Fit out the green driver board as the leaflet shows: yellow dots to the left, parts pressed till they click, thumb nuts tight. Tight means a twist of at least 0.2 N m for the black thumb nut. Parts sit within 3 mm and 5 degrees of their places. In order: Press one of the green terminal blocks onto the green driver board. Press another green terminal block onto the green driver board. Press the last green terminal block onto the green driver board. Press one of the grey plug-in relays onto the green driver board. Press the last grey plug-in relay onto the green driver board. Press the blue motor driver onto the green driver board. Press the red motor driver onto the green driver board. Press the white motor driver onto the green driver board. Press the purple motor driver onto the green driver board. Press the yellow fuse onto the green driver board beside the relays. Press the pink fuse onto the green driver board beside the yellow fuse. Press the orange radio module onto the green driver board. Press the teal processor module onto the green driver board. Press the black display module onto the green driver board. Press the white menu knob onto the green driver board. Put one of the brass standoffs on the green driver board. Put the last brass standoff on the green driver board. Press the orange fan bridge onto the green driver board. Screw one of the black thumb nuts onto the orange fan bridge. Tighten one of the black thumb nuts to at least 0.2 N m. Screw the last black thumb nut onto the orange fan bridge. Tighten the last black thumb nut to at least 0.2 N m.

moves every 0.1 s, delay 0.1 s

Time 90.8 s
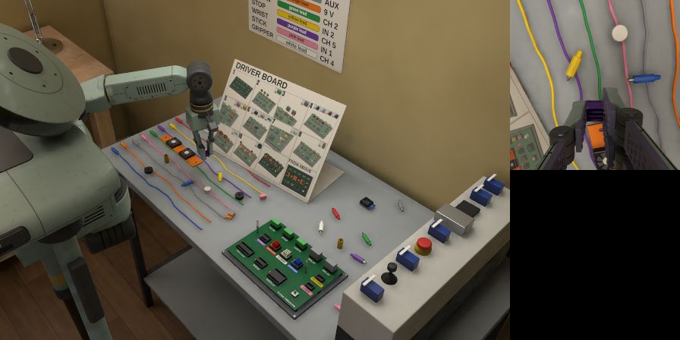C540 R466727542500600500411500455014e378679525

B513514500
B521524500
B527531500
B530533500
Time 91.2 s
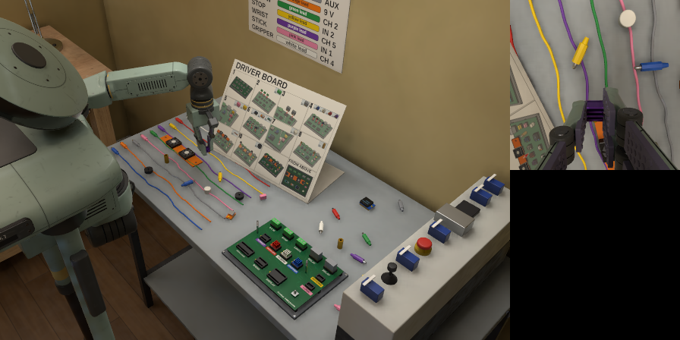C540 R466727549500600500411500455014e378679532

B528531500
B523526500
B515517500
hold
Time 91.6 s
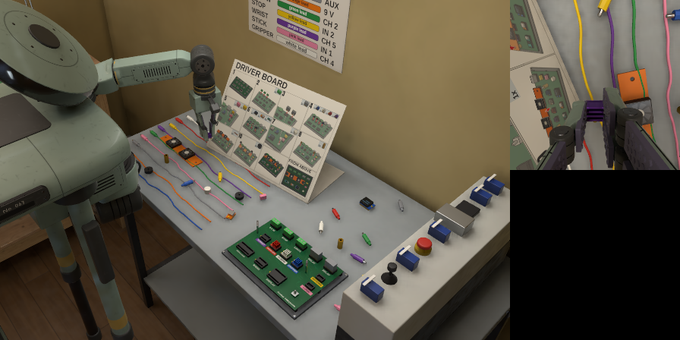C540 R466728568500600499411500455014e378679550

hold
hold
hold
hold
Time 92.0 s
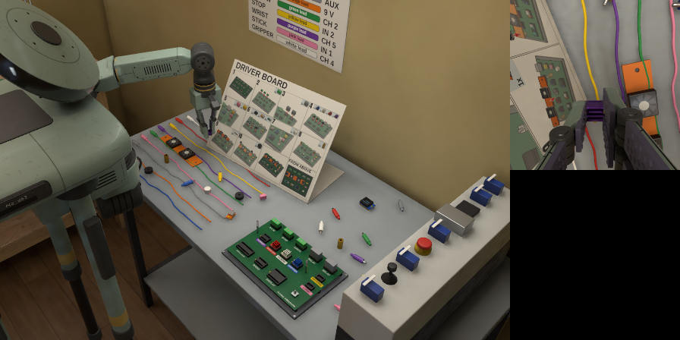C540 R466727569500600500411500455014e378679552

hold
hold
R504499492
R509499481500499500500
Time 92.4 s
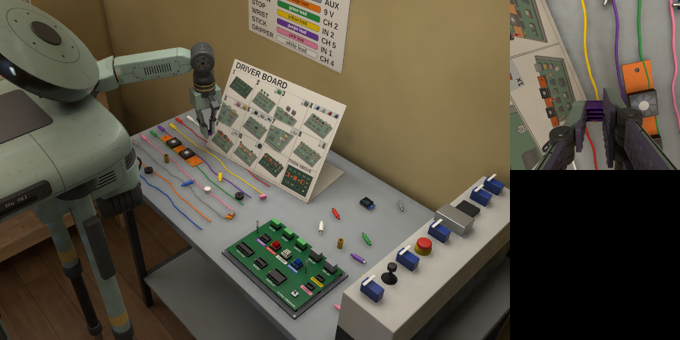C540 R466727569500600500411500455014e378679552

R516498467500498500500
R522497457500497500500
R526497449500497500500
R528497445499496500500e527497511
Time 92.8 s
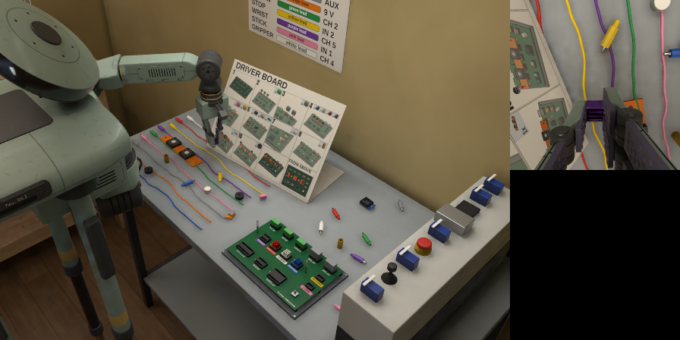C540 R475726551500600501413500451014e385674553

R528496442499496500500e534499513
R529496442499495500500e541504516
R528496443499495500500e545499512
R529497443499495499500e552501511
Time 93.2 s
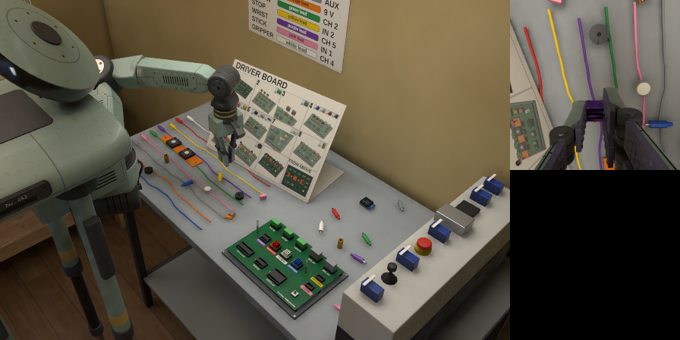C540 R486724525500600500416500445014e402673558

R529496444499495499500e555497506
R529496443499495500500e561499503
R528496443500495500500e565501499
R529497442499496499500e568503493
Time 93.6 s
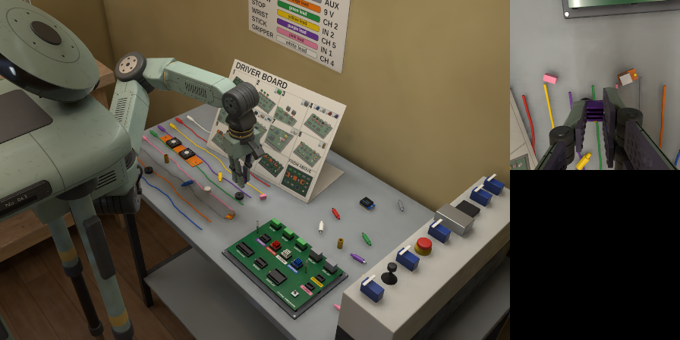C540 R495723503500600500420500440014e421672558

R529497443499496499500e565500487
R528499445499496500500e565502481
R525510451500497500500e556503480
R521523460500498499500
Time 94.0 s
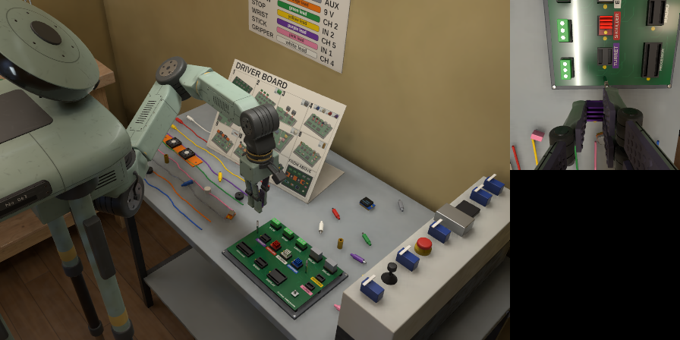C540 R506722478499600500424500435014e450673551

R513528476
R505526491
R501520499
R500512501
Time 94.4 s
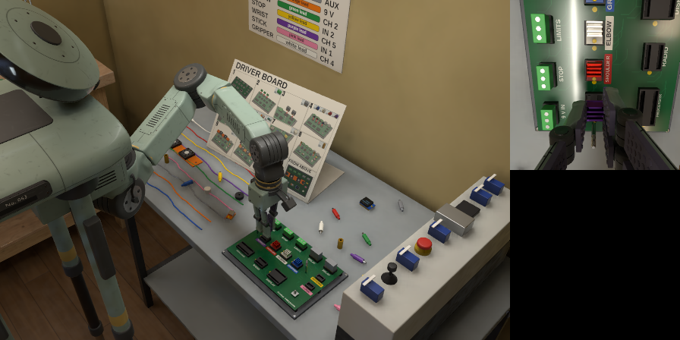C540 R510734469500600500425500434014e462675546

R500506501
hold
hold
hold
R499503502
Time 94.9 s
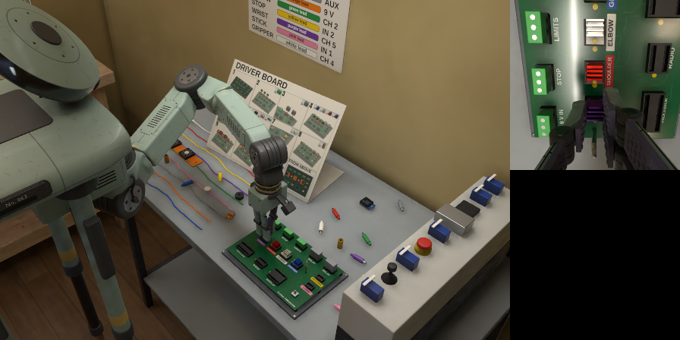C540 R510736469500600500425500434014e463676546

R499507503499501500500
R498508503
R497508503
R499508501
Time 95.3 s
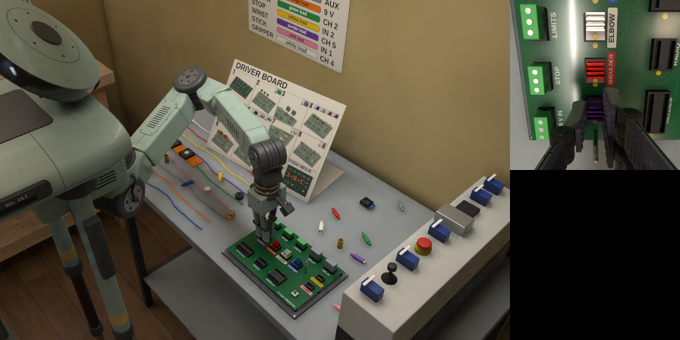C540 R509738470500600499424500435014e462678547

R501509500
R501511500
R501512500
R500510501
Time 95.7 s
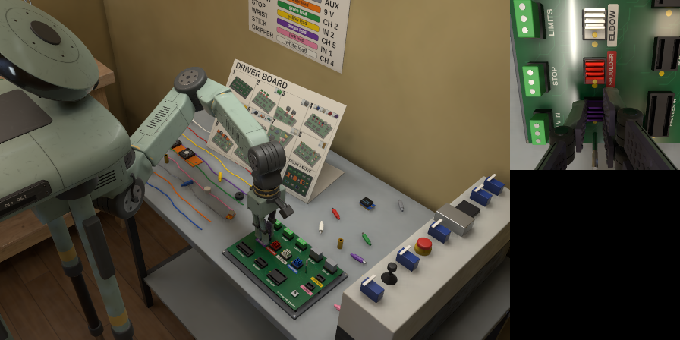C540 R509740470500600499424500435014e462679548

R500511501
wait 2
R500505500
R500500501
R500498501
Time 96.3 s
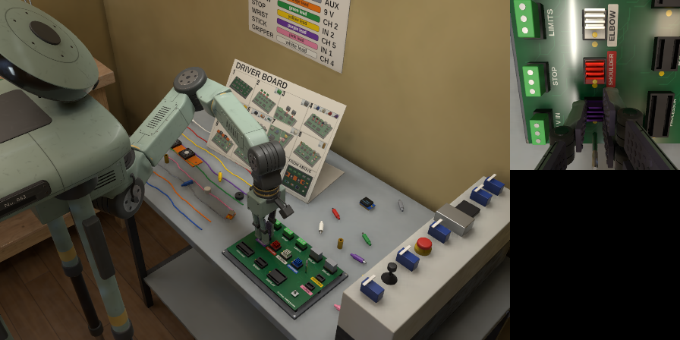C540 R509740470500600499424500435014e462679548

hold
hold
R500498500500500500510
R500498500500500500507
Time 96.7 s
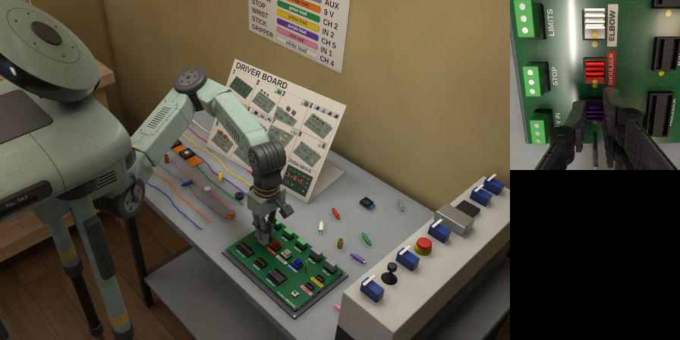C540 R509740470500600499424499435014e462679548

hold
hold
hold
hold
R500491500501500500510
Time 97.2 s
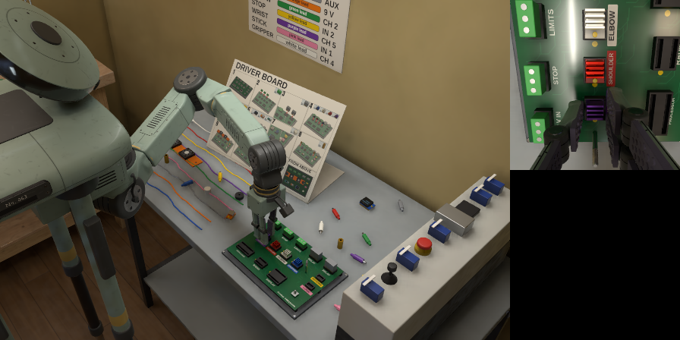C540 R509740470500600499424499435021e461679548

R502481500
R512471496499501499500
R524469490498502498500
R540481483497503497500
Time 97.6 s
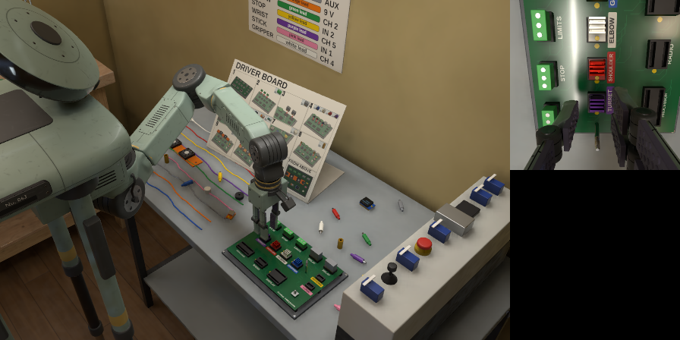C540 R511732470501600499424500435032e462675546

R553497478495504496500
R559506476494505495500
R561508475494505494500
R559508475493505494500
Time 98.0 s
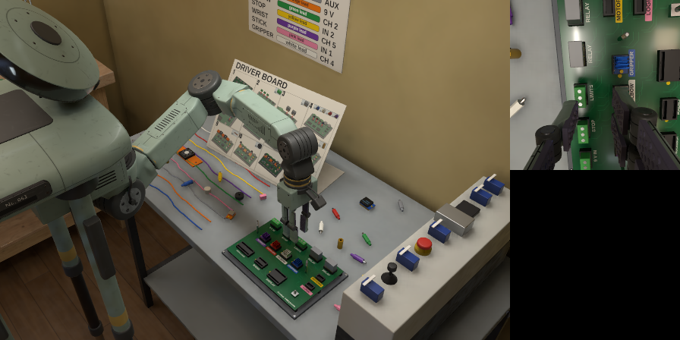C540 R532728460505600492420499440031e475677537

R560508476493506494500
R558509477494505494500
R552510478495504494500
R539512483
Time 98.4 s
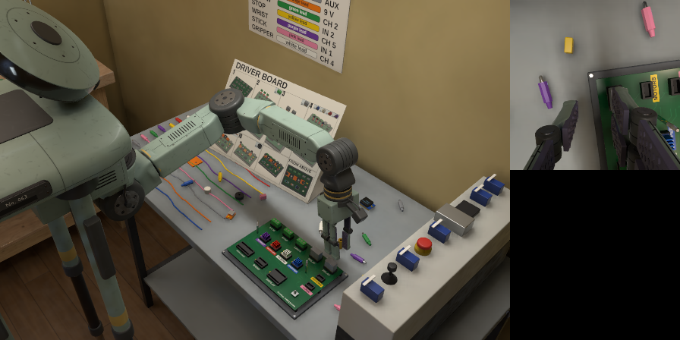C540 R556731449510598482416499446032e488684525

R524515489498501497500
R513514493
R506512496
hold
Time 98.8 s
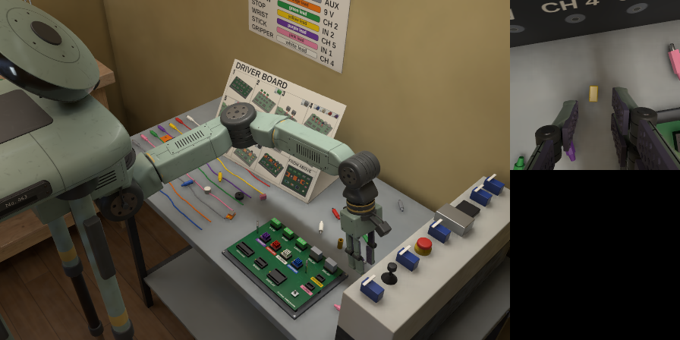C540 R567736443513597478414500448032e494689517

R500502500
hold
hold
R501507498500502500489
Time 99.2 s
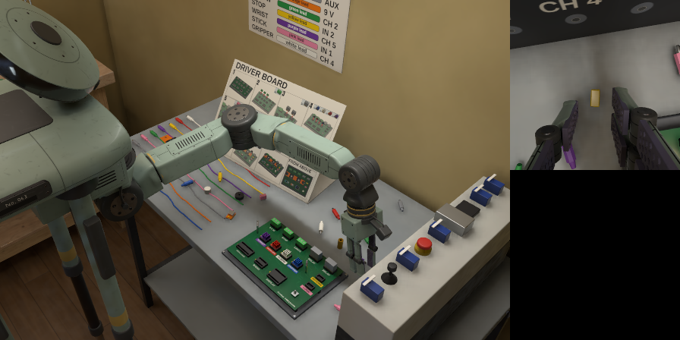C540 R568738442514597478414500448032e494690517

R502513497500504500500
R503516496
R503515497500501500500
R501509498
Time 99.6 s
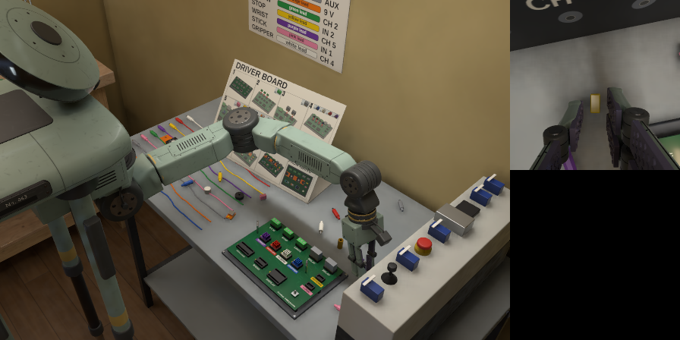C540 R569742441513597477413500451020e495692517

R500503499
hold
R500500500500500500479
hold
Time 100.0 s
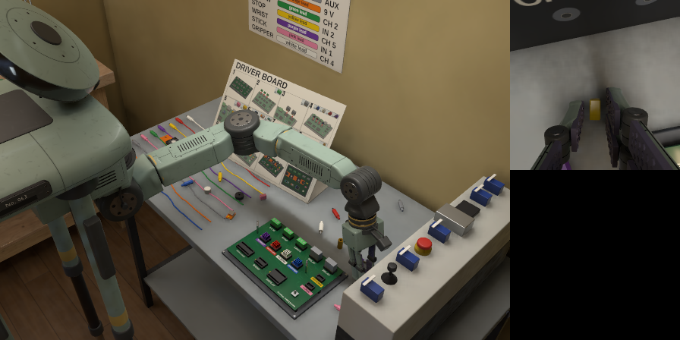C540 R569745440513597477413500452021e496693516

hold
hold
hold
hold
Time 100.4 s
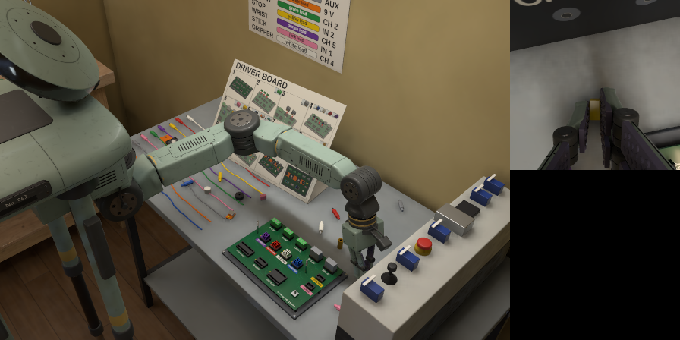C540 R569745441513597477413500452010e496693516

hold
hold
hold
hold
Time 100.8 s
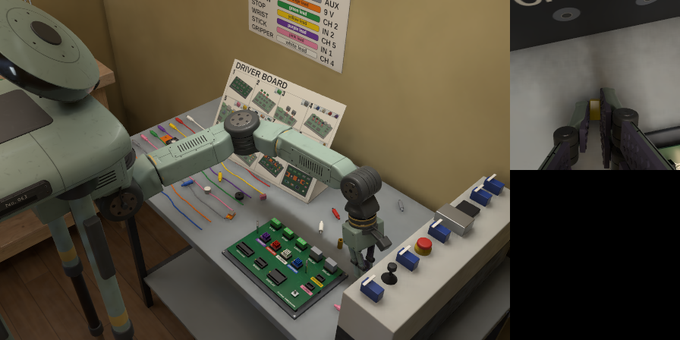C540 R569745441513597477413500452009e496693516

R498492502
R495483503
R488473504500499500500
R479467504500496501500
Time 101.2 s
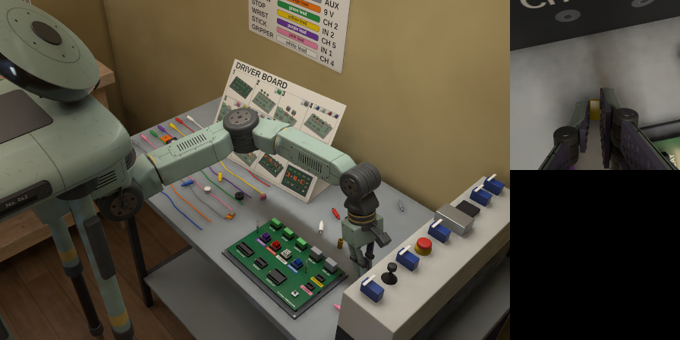C540 R568741441513597477413500452009e495691517

R465469501500491501500
R453477496500488500500
R450490492500488500500
R457501490500490501500
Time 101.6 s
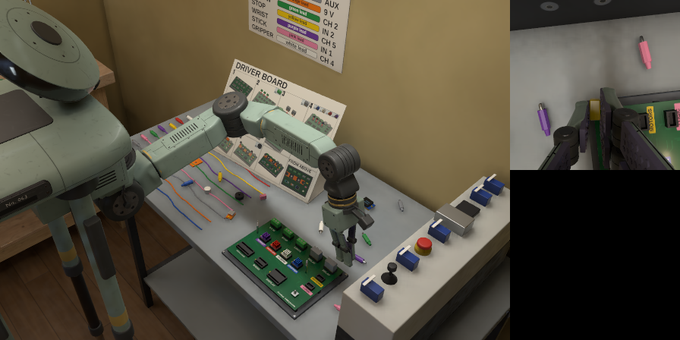C540 R554729442516596479419501442009e488682524

R473511491500494502500
R488516494e501508503
R497516496
R500511497499500500500
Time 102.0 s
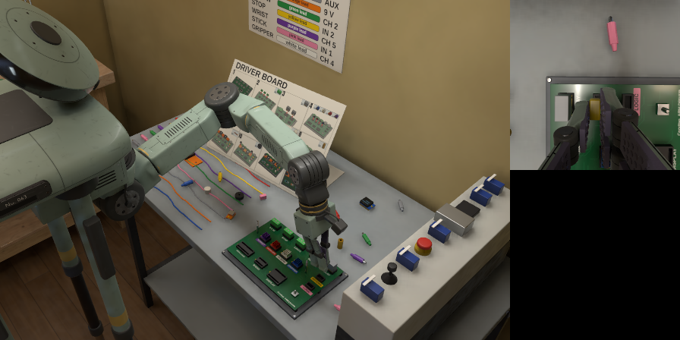C540 R541732439517597481425500434009e484680528

R500505498
hold
hold
R500504500501500501500
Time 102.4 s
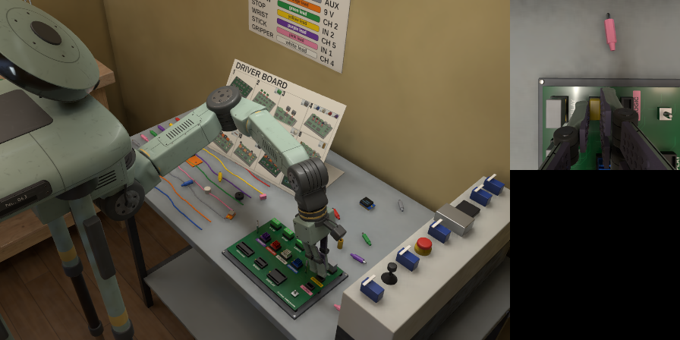C540 R541735438517596480425500434009e485682528

R500508500501500502500
R499509501
R499508501
R499507501
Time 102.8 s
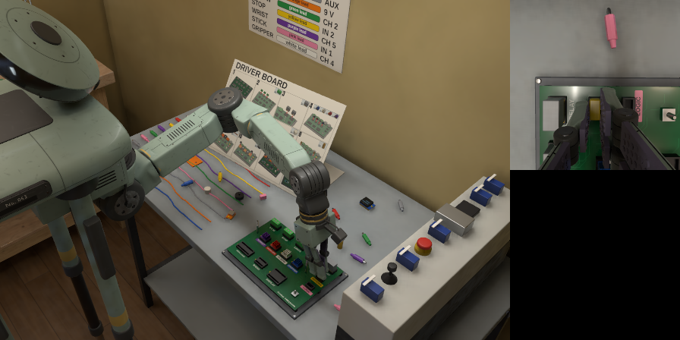C540 R541738439515597481425499434009e485683528

R500509500
R500512500501500501500
R500513500
R500511500
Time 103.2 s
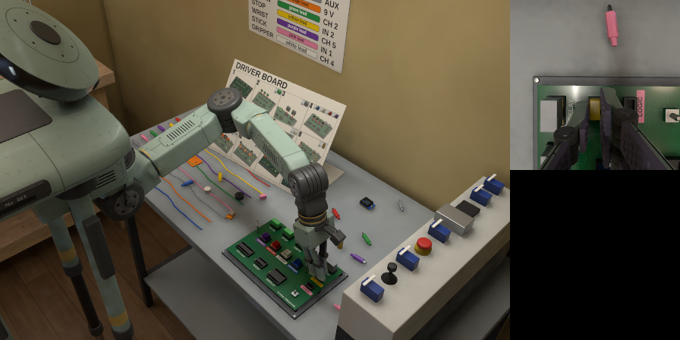C540 R541739439516597481425499434009e485684528

R500512500
hold
hold
R500506500
R500500500
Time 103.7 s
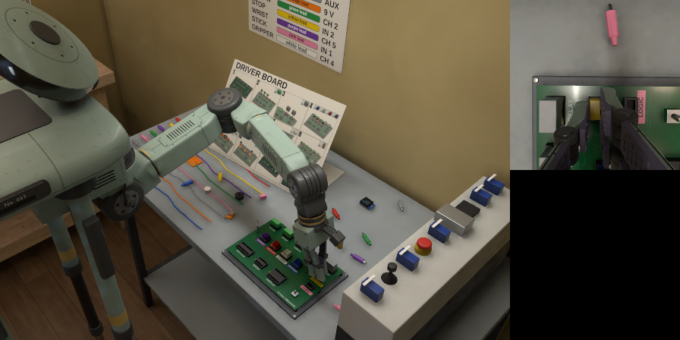C540 R541739439517597481425500434009e485684528

R500499500
hold
hold
R500499500500500500510
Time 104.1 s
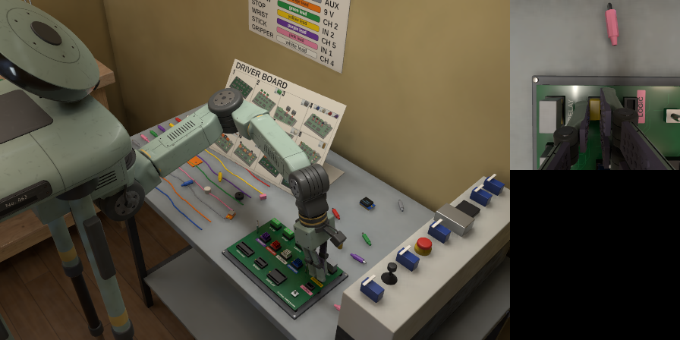C540 R541739439515597481425499434009e486684528

R500499500500500500508
hold
hold
hold
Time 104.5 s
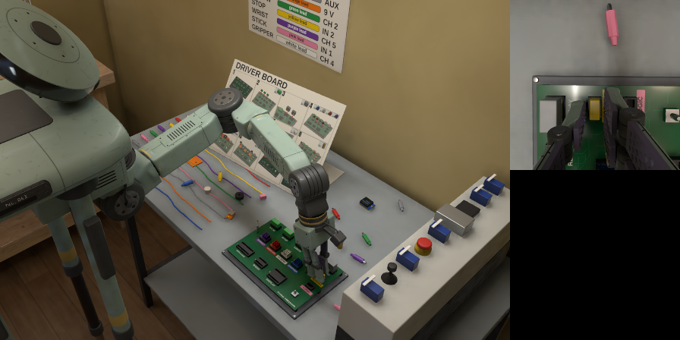C540 R541739439515597481425499434017e486684528

hold
R499492502
R497481504
R494468506
R491460511500498501515
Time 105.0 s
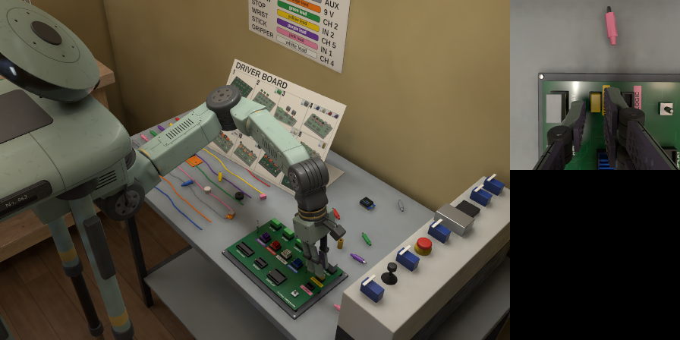C540 R540734440516597481425499434017e485682528

R485470526502490502500e483491514
R479485542503483503500e476502525
R476499552503478504500e468502530
R475507555503475505500e463498529
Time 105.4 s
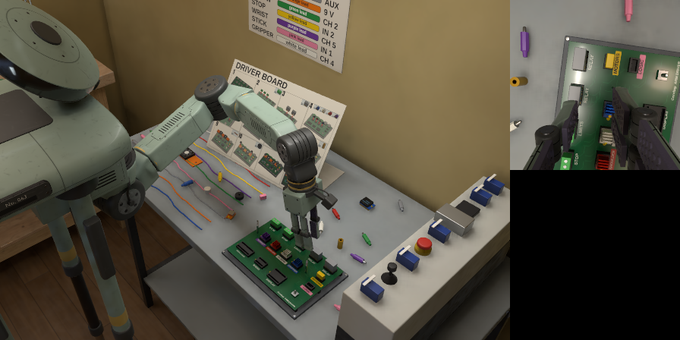C540 R533723453516598486437499422032e477678535

R474510557503472506500
R474509556502471506500
R474509556502470507500
R473510557502470507500
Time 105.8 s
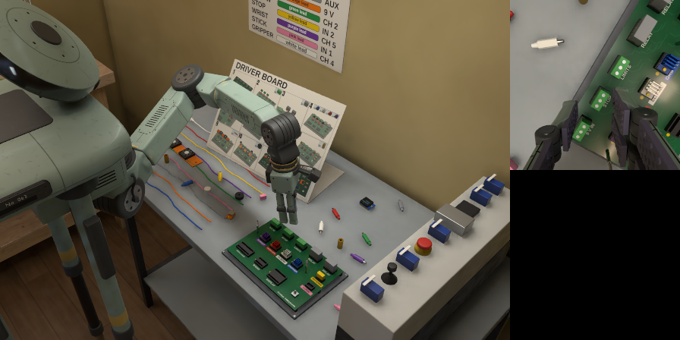C540 R524726478512599496474499404032e461677548

R473510556501471507500
R474510555500473506500
R476509551500478505500
R479509544500483505500
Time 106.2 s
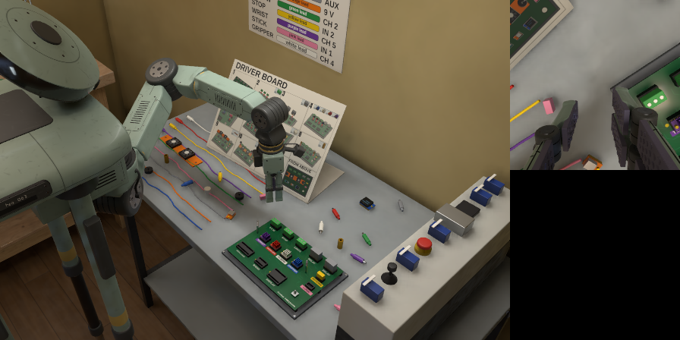C540 R513730502504600500515499401032e441676556

R485512531500489503500
R491516519500494502500
R497514507
R499510502
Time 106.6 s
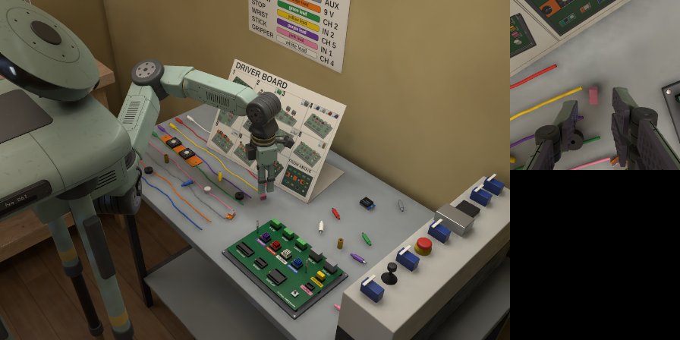C540 R508736514500600500529500404032e430678560

R500505500
R500502500
Re501504501
hold
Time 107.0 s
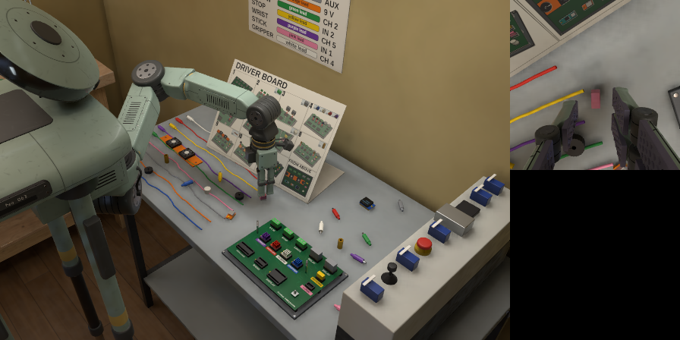C540 R508738514500600500529500404032e430679560

hold
R500507500500498500489
R500515499500496500500
R500518499
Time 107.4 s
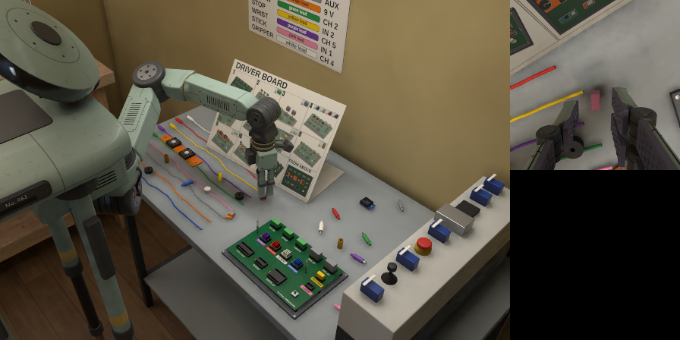C540 R508740514500600500531500405028e430681560

R500516500
R500511500
hold
hold
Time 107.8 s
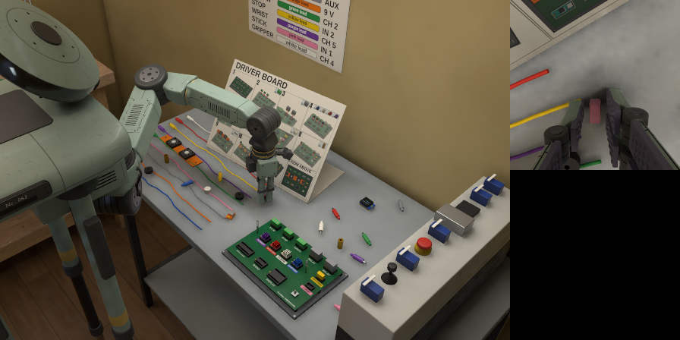C540 R508746514500600500532500405021e431683561

R500499500500500499479
hold
R500500500500500500500
hold
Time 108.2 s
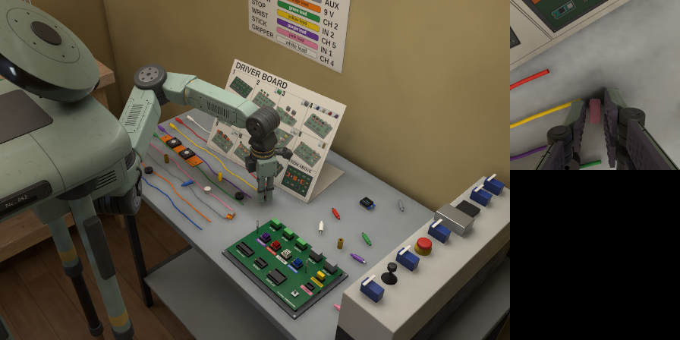C540 R508745514501600500532500405014e431683561

hold
hold
hold
hold
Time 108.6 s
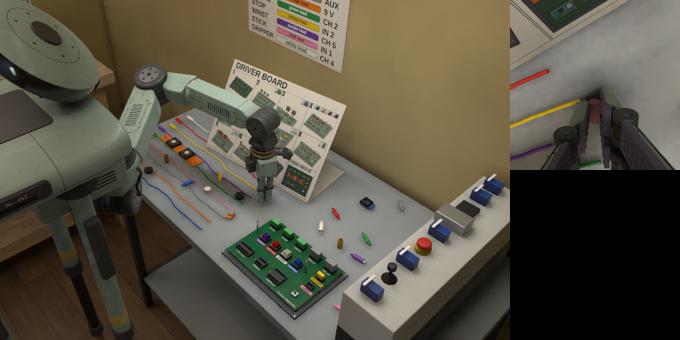C540 R508745514500600500532500405009e431683561

hold
hold
R501491498
R502481494500501500500
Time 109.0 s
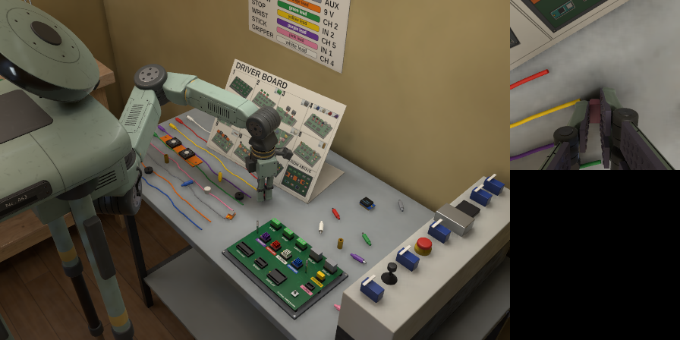C540 R508745514500600500532500405009e431683561

R507475481500505500500
R513474466500511500500
R519478452501517500500
R521485445500521500500
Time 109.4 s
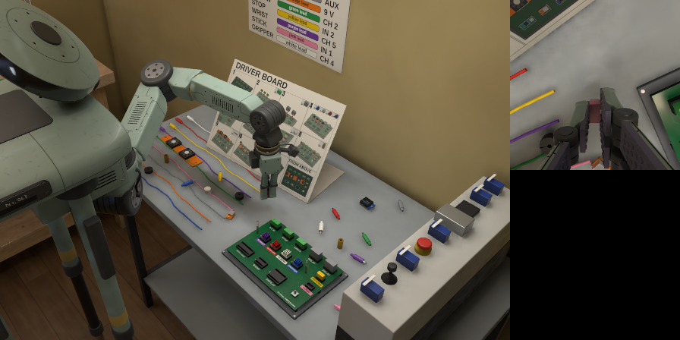C540 R512735504501600500521500402009e437678558

R523488441500525500500
R522490443500527500500
R522490442499528500500
R522490442499529500500
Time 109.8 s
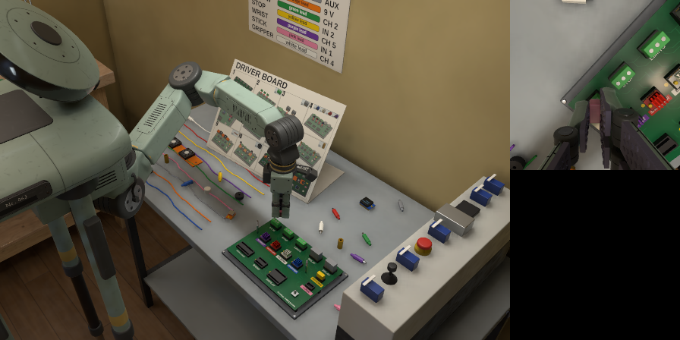C540 R520729478500600501484501401009e459675548

R523489441499529499500e549503464
R523489440499528499500e547503460
R522490443500525500500e542501457
R522493444500523500500
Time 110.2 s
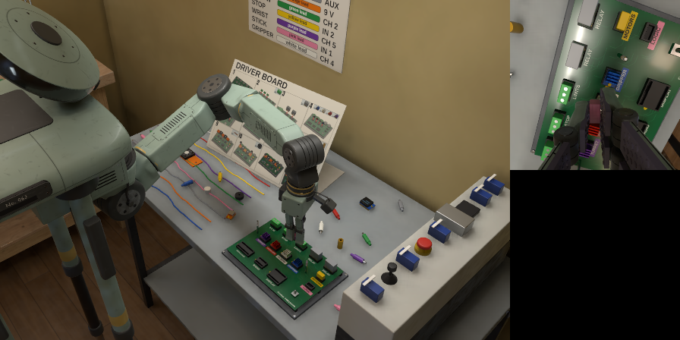C540 R529725452500600500445500417009e479675531

R520505448499519499500
R516518458499514499500
R510526476499508499500
R504526491
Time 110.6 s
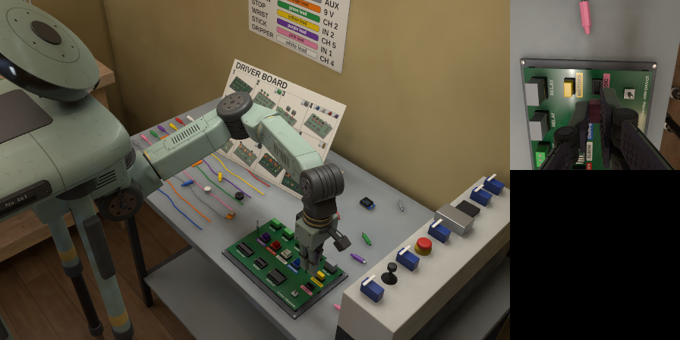C540 R535728432499600500425500434009e493677512

R501520500
R500514501
R500506501
hold
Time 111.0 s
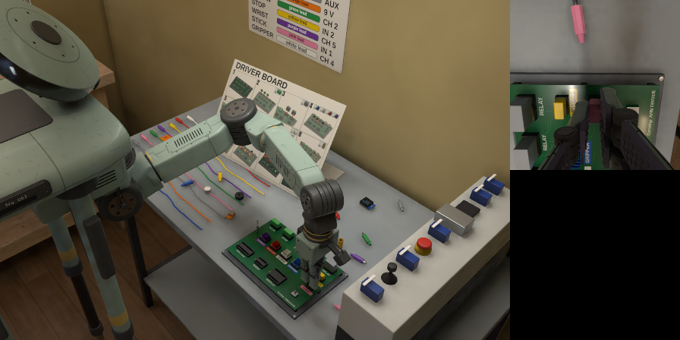C540 R536736431500600499425500434009e495681511

hold
R499504502501500500500
R497507504
R497508504
R498508503
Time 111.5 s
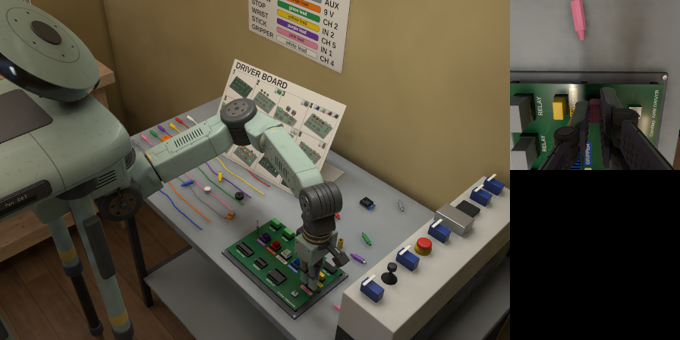C540 R535737432500600500425500434009e495682512

R499508501
R500509501
R500512500
R500514501
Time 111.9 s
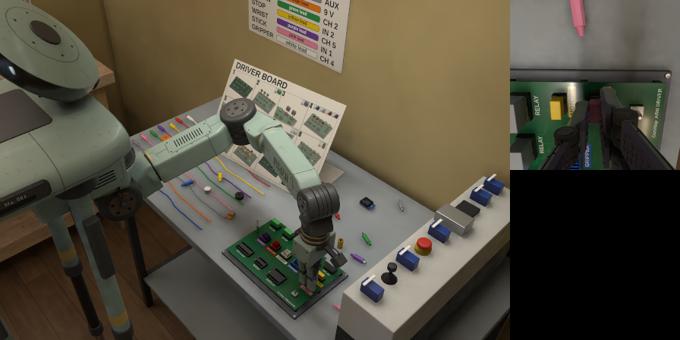C540 R535739432501600500425500434009e494683513

R500512501
R500512501
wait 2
R500506501
R500500501
